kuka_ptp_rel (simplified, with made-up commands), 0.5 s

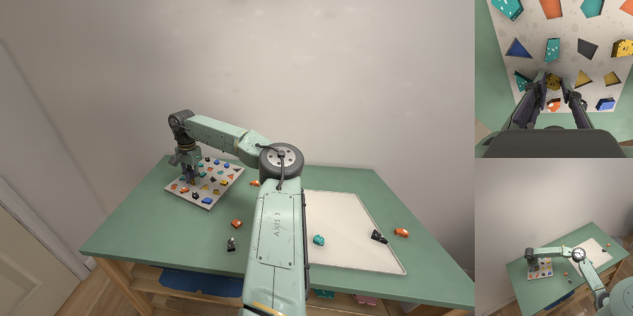R joints 14 106 -91 76 -74 93 -94, 769 251 38, 0 -1 -100, -40 -92 0, 27. Torso joints 581. Base. Camera 245 10 492, 84 10 -54, 11 -99 0

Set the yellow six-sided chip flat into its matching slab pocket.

PTP_REL {A1 0.13, A2 -0.09, A3 -0.03, A4 0.17, A5 -0.10, A6 -0.16, A7 0.02}
GRIP(42.3)
